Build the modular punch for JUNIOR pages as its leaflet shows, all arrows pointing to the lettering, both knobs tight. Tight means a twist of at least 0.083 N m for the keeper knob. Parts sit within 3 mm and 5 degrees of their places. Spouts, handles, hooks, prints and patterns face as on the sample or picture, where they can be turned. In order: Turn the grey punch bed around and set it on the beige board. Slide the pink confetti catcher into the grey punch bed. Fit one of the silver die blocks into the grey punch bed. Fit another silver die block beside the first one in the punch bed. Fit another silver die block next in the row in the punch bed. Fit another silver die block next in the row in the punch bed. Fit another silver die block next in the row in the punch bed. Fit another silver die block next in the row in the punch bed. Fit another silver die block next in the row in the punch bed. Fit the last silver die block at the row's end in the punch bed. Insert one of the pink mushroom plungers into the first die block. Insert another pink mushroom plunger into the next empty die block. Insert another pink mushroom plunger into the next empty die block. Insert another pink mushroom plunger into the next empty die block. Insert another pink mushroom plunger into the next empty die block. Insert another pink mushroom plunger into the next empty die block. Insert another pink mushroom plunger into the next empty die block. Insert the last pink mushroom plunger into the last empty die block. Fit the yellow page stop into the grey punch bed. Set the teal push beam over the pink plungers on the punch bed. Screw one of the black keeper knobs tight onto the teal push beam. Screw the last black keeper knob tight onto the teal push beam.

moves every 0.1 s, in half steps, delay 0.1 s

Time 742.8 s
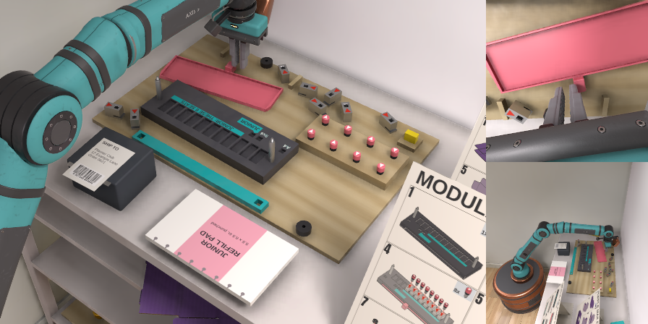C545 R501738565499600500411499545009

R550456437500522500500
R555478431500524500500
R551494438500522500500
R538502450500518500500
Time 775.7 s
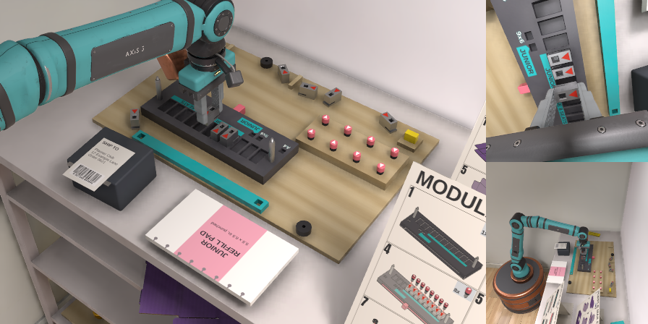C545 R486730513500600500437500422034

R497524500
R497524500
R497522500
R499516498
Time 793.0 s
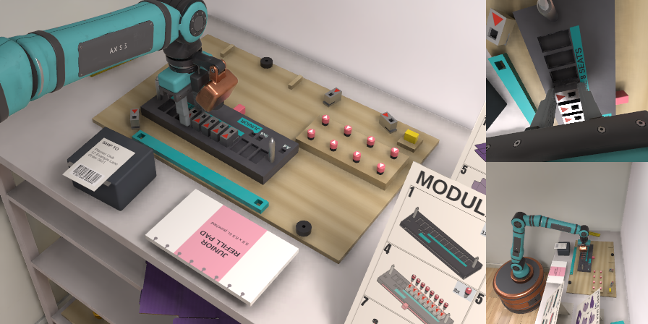C545 R477738520505600496563500577034

hold
hold
hold
R499494498
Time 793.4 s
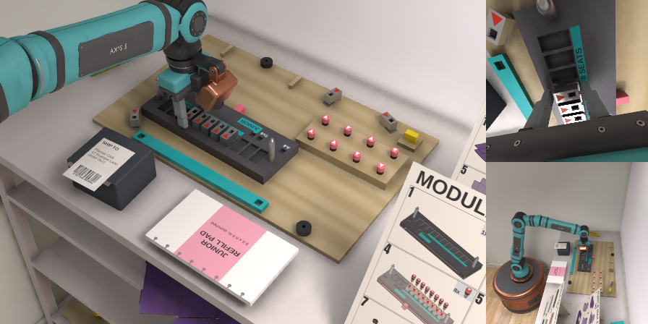C545 R477738520505600496563500577046

R499486498
R499476498
R499464498
R493458501500496500500
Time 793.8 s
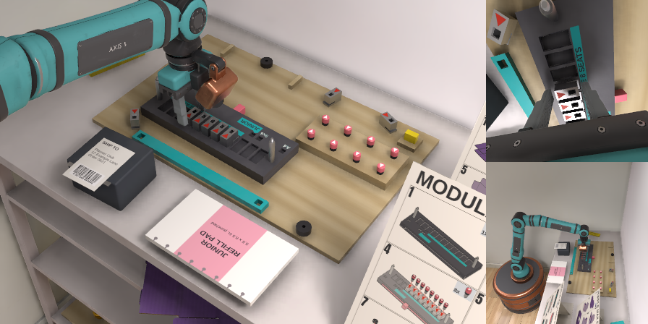C545 R477736520505600496563500577046

R481460502500488500500
R458472506501472502503
R431484508502452503500
R404492509503434505500
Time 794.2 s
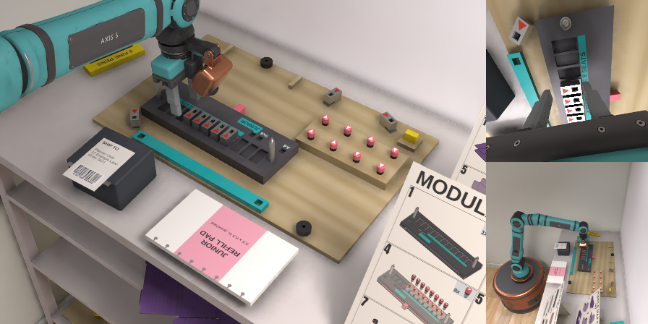C545 R472730521505600497555500584049

R382496512502420508500
R383502513501422508500
R399512512500432508500
R428520506501452506500
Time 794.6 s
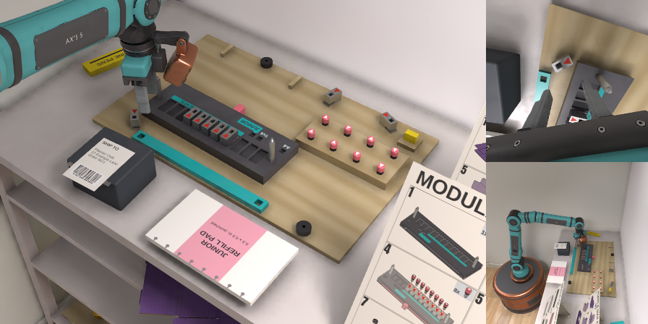C545 R455730523503600499517500599049

R458522503502472504500
R482518500502488502500
R494510500
R498502498
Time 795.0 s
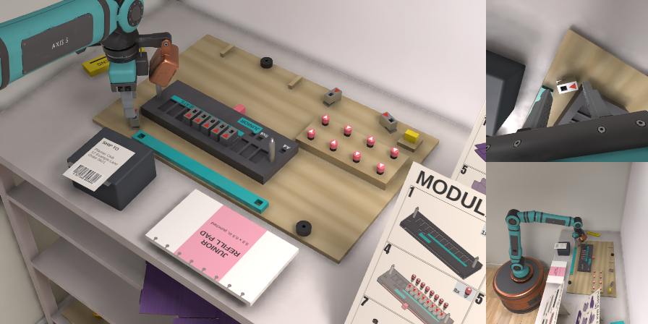C545 R445734524500600500494500600049

R498498498500500500500
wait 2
R500504498500498500500
R502510498500496500500
R502520498
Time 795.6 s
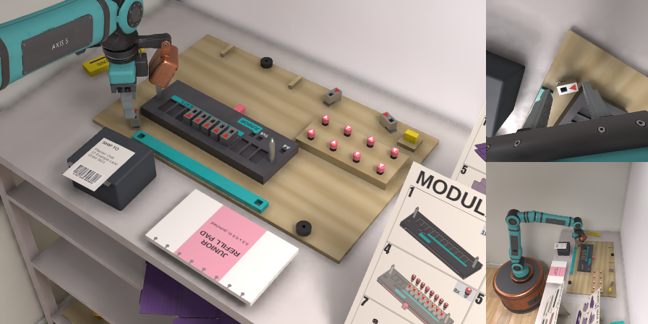C545 R445734524500600500493500600049

R500526498
R498528498
R498526498
R500518498
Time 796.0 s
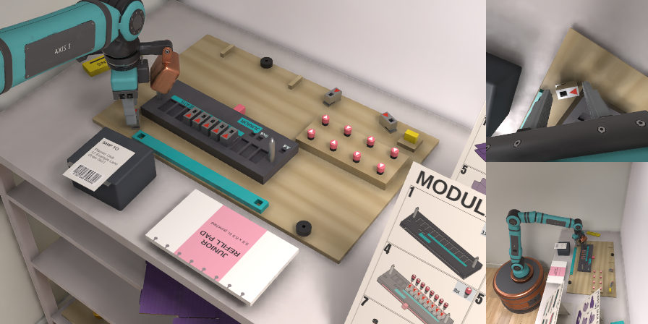C545 R445738524500600500492500600049

R500512498
hold
R500502498500500500479
hold
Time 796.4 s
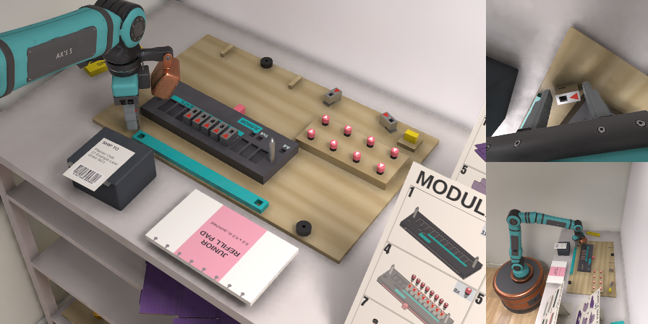C545 R445742524500600500492500600049

hold
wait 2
R498496500500500500492
R498492500
R500484498
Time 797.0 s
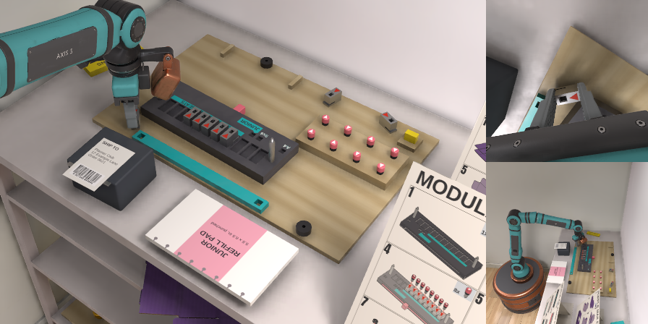C545 R445742524500600500492500600034

R500474498500498500500
R504450498500490500500
R510430499500476500500
R520424498500450500500
